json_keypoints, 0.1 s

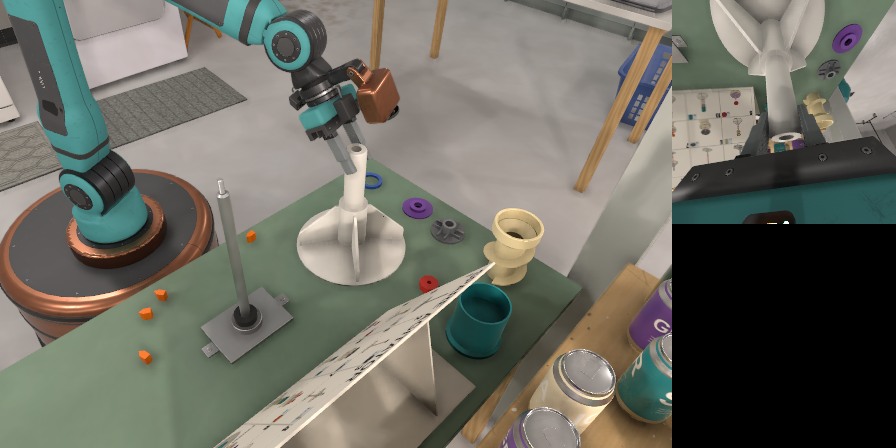R 750 127 216, 56 0 -83, 0 100 0, 38. Base. Camera 1092 -475 724, -39 61 -69, 84 55 2
{"arm": {"points": [683.5, 126.7, 315.5, 750.4, 97.9, 215.9, 750.2, 155.9, 215.8]}, "base": [0.0, 0.0, 0.000]}

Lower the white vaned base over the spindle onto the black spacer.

{"arm": {"points": [683.6, 125.1, 347.0, 750.5, 99.6, 247.2, 750.1, 151.8, 247.2]}, "base": [0.0, 0.1, 0.000]}
